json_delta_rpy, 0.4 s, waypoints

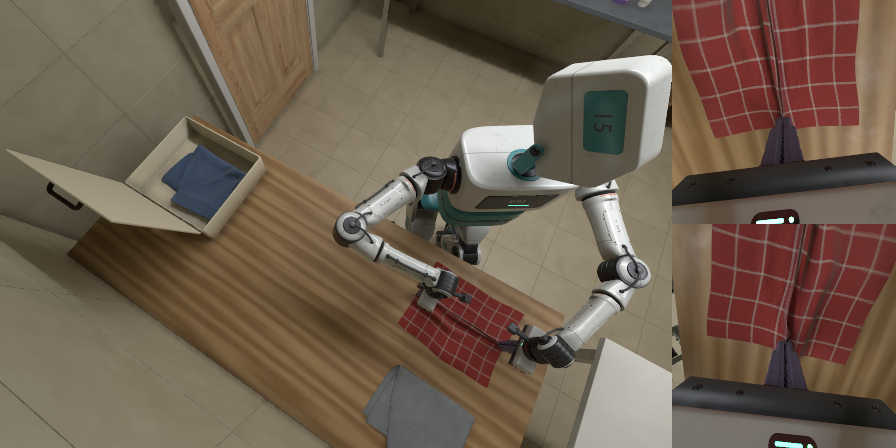R 378 -233 24, 0 0 -100, 84 -54 0, 2. L 553 19 25, 0 0 -100, -82 57 0, 2. Base. Camera 493 -523 1119, -33 -1 -94, 2 100 -1

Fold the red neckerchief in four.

{"right": {"position": {"x": 1.6, "y": -0.9, "z": 49.1}, "rotation": {"roll": -0.4, "pitch": -0.4, "yaw": 0.5}, "grip": 0.00}, "left": {"position": {"x": 1.7, "y": -0.5, "z": 48.4}, "rotation": {"roll": 0.1, "pitch": -0.2, "yaw": 0.0}, "grip": 0.00}, "base": {"forward": -0.1, "left": 0.0, "turn_left": 0.0}}
